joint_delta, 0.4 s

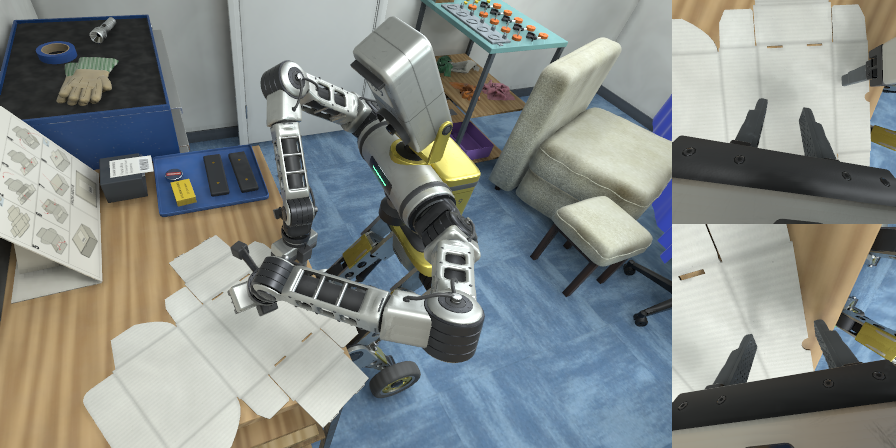R joints 124 -5 -126 106 -63 47 -26, 340 49 36, 6 3 -100, -89 -44 -7, 70. L joints 125 51 -125 104 -56 56 -41, 467 169 141, 14 -43 -89, -98 -19 -7, 40. Torso joints 297. Base. Camera 535 647 902, -31 -61 -73, -93 35 10

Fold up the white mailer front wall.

R500500501500501501499500 L450492491523427397688500 B500500500
